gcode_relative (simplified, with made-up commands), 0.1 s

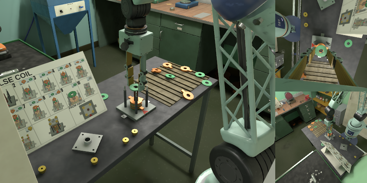R 535 -243 145, 0 0 -100, 98 -20 0, 56. Base. Camera 57 509 693, 44 -71 -55, -85 -53 0

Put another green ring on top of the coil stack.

G91 G1 X-0.4 Y-0.2 Z-2.2 A0.0 B0.0 C0.0 S45.9
